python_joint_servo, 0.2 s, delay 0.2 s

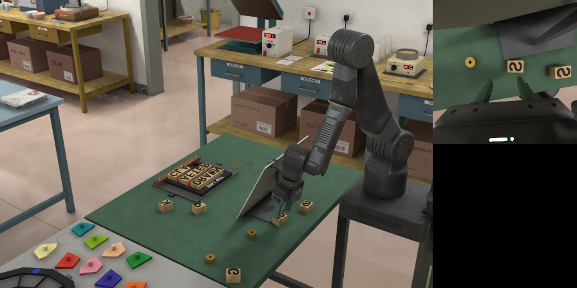R joints -69 39 116 -28 24 101, 290 317 75, 20 -2 -98, -12 -99 0, 54. Torso joints 533. Base. Camera -400 1598 1024, 54 -72 -43, -81 -59 -2
arm.servo_j([-1.202, 0.681, 2.027, -0.482, 0.423, 1.766])
arm.gripper.move(0.054)
torso.move(0.533)
base.move(0.000, 0.000, 0.000)

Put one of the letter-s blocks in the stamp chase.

arm.servo_j([-1.109, 0.713, 2.079, -0.603, 0.356, 1.876])
